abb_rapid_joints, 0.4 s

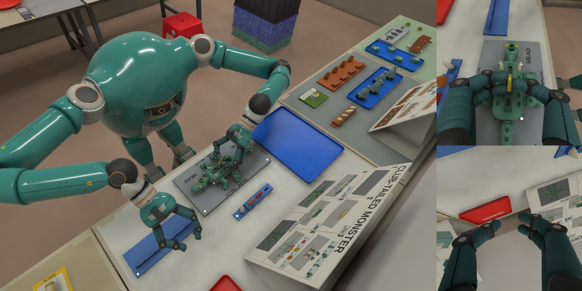R joints 97 91 -55 123 61 -57 -12, 611 -236 132, 74 19 -64, 3 95 31, 29, tips 0 -23 146, 12 23 146, -12 22 146. L joints 88 64 -45 118 -81 59 -111, 467 9 73, 3 -72 -69, -100 -2 -3, 4, tips 0 12 129, 12 -9 131, -12 -9 131. Torso joints 332. Base. Camera 795 -324 777, -44 42 -79, 67 74 3
T_ROB_R: MoveAbsJ [96.6,90.6,-55.1,123.0,61.2,-57.4,-11.6], vmax, fine, tool0;
T_ROB_R: g_MoveTo 28.6;
T_ROB_R: Set_thumb [0.0,-23.2,145.5];
T_ROB_R: Set_index [11.5,22.8,146.2];
T_ROB_R: Set_middle [-11.5,22.2,146.4];
T_ROB_L: MoveAbsJ [88.3,63.9,-45.4,118.2,-81.3,58.9,-110.7], vmax, fine, tool0;
T_ROB_L: g_MoveTo 3.9;
T_ROB_L: Set_thumb [0.0,11.6,129.1];
T_ROB_L: Set_index [11.5,-9.4,130.9];
T_ROB_L: Set_middle [-11.5,-9.5,131.2];
Set_torso [332.2];
Set_base [0.0,0.0,0.0];

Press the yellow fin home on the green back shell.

T_ROB_R: MoveAbsJ [96.6,90.6,-55.1,122.9,61.2,-57.3,-11.6], vmax, fine, tool0;
T_ROB_R: g_MoveTo 28.7;
T_ROB_R: Set_thumb [0.0,-23.3,145.5];
T_ROB_R: Set_index [11.5,22.9,146.2];
T_ROB_R: Set_middle [-11.5,22.3,146.3];
T_ROB_L: MoveAbsJ [93.4,63.0,-43.9,114.3,-77.3,63.8,-110.8], vmax, fine, tool0;
T_ROB_L: g_MoveTo 17.2;
T_ROB_L: Set_thumb [0.0,17.9,129.0];
T_ROB_L: Set_index [11.5,-15.9,130.7];
T_ROB_L: Set_middle [-11.5,-16.9,130.1];
